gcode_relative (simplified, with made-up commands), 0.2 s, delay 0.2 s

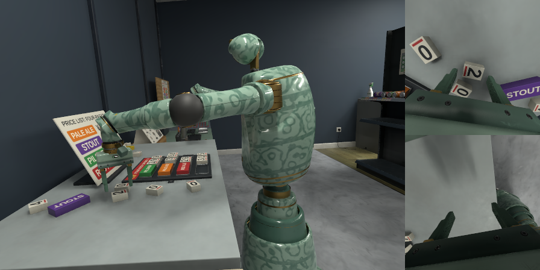R 397 -389 999, 0 0 -100, -99 -11 0, 85. L 593 348 902, 1 -1 -100, 84 54 0, 68. Base. Camera 206 1041 1188, 12 -98 -18, -99 -11 -7

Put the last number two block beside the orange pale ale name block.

T2 G91 G1 X0.5 Y0.0 Z-0.7 A-0.1 B0.1 C0.1 S67.8
